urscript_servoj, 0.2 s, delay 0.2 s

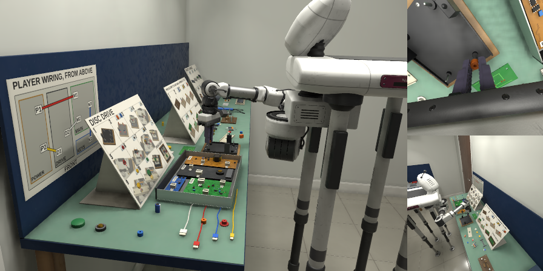R joints 103 102 -72 124 -69 97 -130, 530 -230 883, 0 0 -100, 42 91 0, 13. Torso joints 480. Base. Camera 360 1076 1312, 14 -94 -30, -99 -15 2
servoj([1.7985, 1.7880, -1.2590, 2.1672, -1.2084, 1.6997, -2.2767])
rq_move(224)
set_torso([0.480])
set_base([0.000, 0.000, 0.0000])

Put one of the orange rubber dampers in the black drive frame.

servoj([1.7997, 1.7744, -1.2808, 2.1788, -1.2306, 1.6876, -2.2749])
rq_move(255)
set_base([0.000, 0.000, 0.0001])
